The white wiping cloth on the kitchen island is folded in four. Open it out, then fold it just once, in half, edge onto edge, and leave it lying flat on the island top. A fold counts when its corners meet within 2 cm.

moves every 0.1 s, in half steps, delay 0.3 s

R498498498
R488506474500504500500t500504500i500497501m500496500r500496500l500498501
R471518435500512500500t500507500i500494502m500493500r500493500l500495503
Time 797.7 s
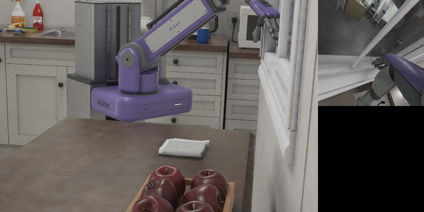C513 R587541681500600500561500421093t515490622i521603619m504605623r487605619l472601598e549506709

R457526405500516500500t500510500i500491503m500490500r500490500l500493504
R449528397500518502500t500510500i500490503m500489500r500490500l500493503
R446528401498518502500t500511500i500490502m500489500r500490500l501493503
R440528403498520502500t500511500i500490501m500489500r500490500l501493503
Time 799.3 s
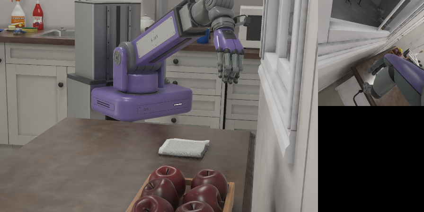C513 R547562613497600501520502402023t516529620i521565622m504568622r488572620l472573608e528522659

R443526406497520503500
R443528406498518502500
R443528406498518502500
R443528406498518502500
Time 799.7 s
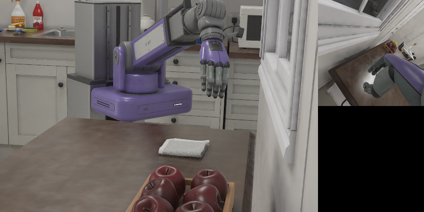C513 R534569591495600501505502400032t515524622i521571623m504571623r488571620l472573607e523526642

R440528404498518502500
R443526406498518502500
R443528406498520502500
R443528406498520502500
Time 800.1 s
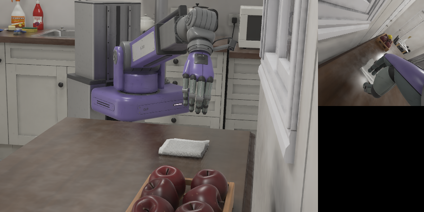C513 R524574574495600502495502400032t515524622i521571623m504571623r488571620l472573607e517530624

R458520429498514502500
R480508465
R494500493
hold
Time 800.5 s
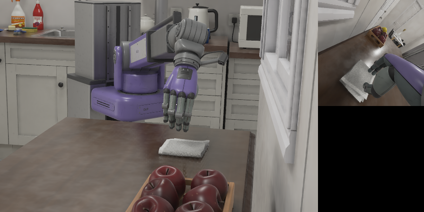C513 R513580556494600503482502402032t515524622i521571623m504571623r488571620l472573607e512534607

hold
hold
hold
hold
R500496502
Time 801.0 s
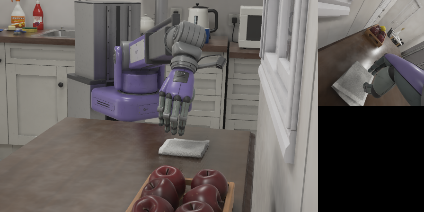C513 R513580555493600502482501402032t515524622i521571623m504571623r488571620l472573607e512535606

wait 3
R498520502498500498500
R499540504
R499538504
R498522502
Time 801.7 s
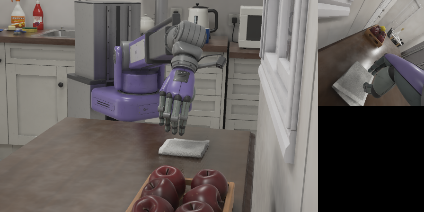C513 R513581555493600502482501402032t515524622i521571623m504571623r488571620l472573607e512536607

hold
hold
R500498500
hold
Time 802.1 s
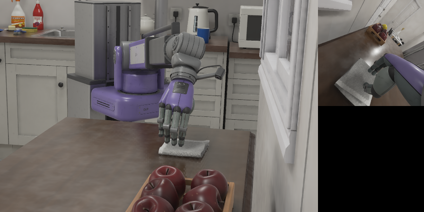C513 R513587556494600501482500402032t515524622i521571623m504571623r488571620l472573607e512541607

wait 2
R498500502
hold
R498502502
hold
R500502500
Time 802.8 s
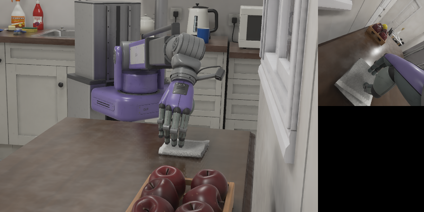C513 R513587556494600501482500402032t515524622i521571623m504571623r488571620l472573607e512541607

hold
R500502500
hold
R498502502
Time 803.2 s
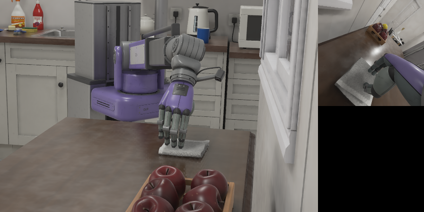C513 R513588556494600501482500402032t515524622i521571623m504571623r488571620l472573607e512542607

hold
R498502502
hold
R498502500
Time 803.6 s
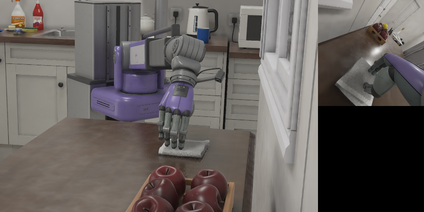C513 R513589556494600501482500402032t515524622i521571623m504571623r488571620l472573607e512542607

hold
R500502500
R500502502
R498502502
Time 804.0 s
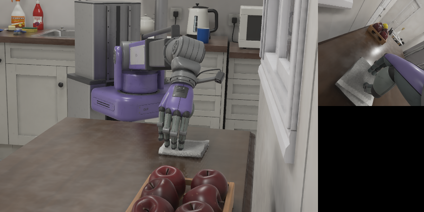C513 R513589556494600501482500402032t515524622i521571623m504571623r488571620l472573607e512543607

R498498500i501500500
hold
Rt501500500
Rm500501500
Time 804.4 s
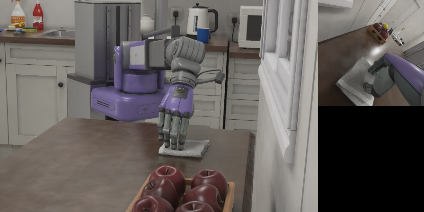C513 R513589556494600501482500402032t515524622i521571623m504571623r488571620l472573607e512543607

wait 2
R497500505
R492500508500502500500
R481500516500504500500i500501499
R467498526500506500500t499500500i499501499
R458498534500508500500
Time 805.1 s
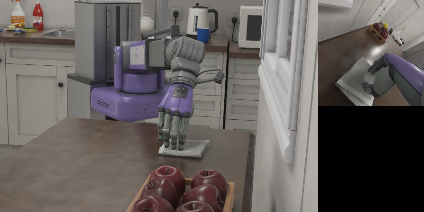C513 R512589556494600501481500402032t516524622i522571623m504571623r488571620l472573607e511543608

R455498536500508500500i499503500
R455498536500508500500t500507499i500500501m500499500r500497500l500497500
R453498537500508500500t501513497i500495500m500497499
R455498536500508500500t501517495i500491499m500495499r500497500l500497500
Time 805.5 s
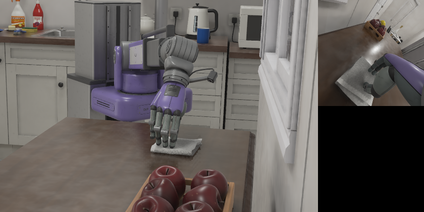C513 R505589562494600502477500403033t515524622i521572622m504572623r488571620l472573607e506543614

R455498536500508502500t501509497i500494499r500497500l500497500
R454498535500510502500t500501500i500498500r500497500l500497500
R455500536500510500500t499495502i500501500r500497500l501497500
R458500534500508500500t499494503i500502501m500500501
